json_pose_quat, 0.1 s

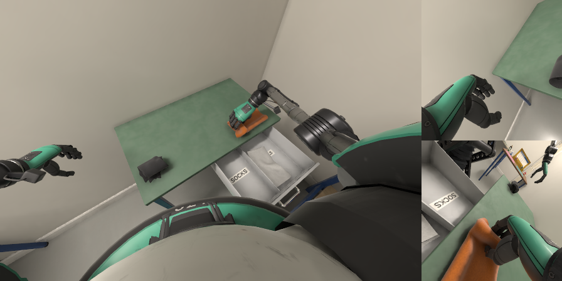R 500 -284 824, 15 6 -99, -38 93 1, 22, tips 15 32 123, 21 69 125, 4 69 125, -12 68 122, -27 69 109. L 386 401 950, 9 -1 -100, -98 18 -9, 44, tips 15 -17 124, 21 -76 125, 4 -77 125, -12 -77 122, -28 -79 109. Base. Head -14 56. Camera 77 -16 1416, 52 -14 -84, -25 -97 1
{"right": {"position": [0.500, -0.284, 0.824], "rotation": [0.078, -0.191, 0.978, 0.018], "gripper": 0.022, "thumb": [0.015, 0.032, 0.123], "index": [0.021, 0.069, 0.125], "middle": [0.004, 0.069, 0.125], "ring": [-0.012, 0.068, 0.122], "little": [-0.027, 0.069, 0.109]}, "left": {"position": [0.386, 0.401, 0.950], "rotation": [0.029, -0.639, 0.768, -0.034], "gripper": 0.044, "thumb": [0.015, -0.017, 0.124], "index": [0.021, -0.076, 0.125], "middle": [0.004, -0.077, 0.125], "ring": [-0.012, -0.077, 0.122], "little": [-0.028, -0.079, 0.109]}, "base": [0.000, 0.000, 0.000], "head": [-0.250, 0.981]}

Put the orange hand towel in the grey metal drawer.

{"right": {"position": [0.503, -0.293, 0.853], "rotation": [0.077, -0.191, 0.978, 0.015], "gripper": 0.003, "thumb": [0.016, 0.039, 0.122], "index": [0.021, 0.062, 0.124], "middle": [0.004, 0.066, 0.124], "ring": [-0.012, 0.065, 0.122], "little": [-0.027, 0.067, 0.109]}, "left": {"position": [0.387, 0.401, 0.950], "rotation": [0.029, -0.639, 0.768, -0.033], "index": [0.021, -0.077, 0.125], "ring": [-0.012, -0.076, 0.122], "little": [-0.027, -0.079, 0.109]}, "head": [-0.247, 0.980]}
